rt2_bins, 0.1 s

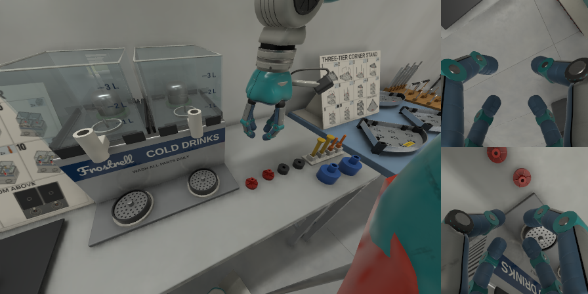R 308 -295 919, 0 1 -100, 16 99 1, 28, tips 0 -21 123, 21 0 123, 0 20 123, -21 0 123. L 272 428 943, 1 0 -100, 0 -100 0, 45, tips 0 30 123, 29 0 123, 0 -29 123, -29 0 123. Base. Head -38 40. Camera 143 -53 1104, 60 -47 -64, -62 -79 0

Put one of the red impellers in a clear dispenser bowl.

0 127 129 119 128 128 143 199 128 128 128 128 128 128 128 128 128 128 128 128 128 128 128 128 128 128 162 128 128 128 128 128 128 128 128 128 128 128 128 128 128 128 128 128
